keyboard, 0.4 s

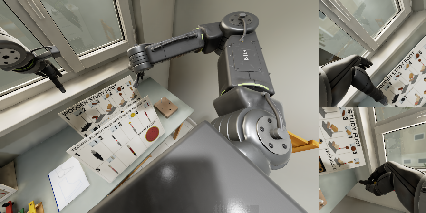R -93 347 439, 30 83 47, -83 -1 55, 7, tips 15 30 104, 18 51 105, 4 48 105, -8 28 88, -14 28 74. L -363 269 293, 0 100 0, 59 0 -81, 81, tips 13 10 103, 18 -89 104, 3 -90 105, -11 -90 102, -24 -88 86. Base. Head -36 55. Camera 711, 0 83 56, 100 0 0

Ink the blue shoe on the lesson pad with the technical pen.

R> a1 s1 x7 L> a1 s1 B -18 70 1.0
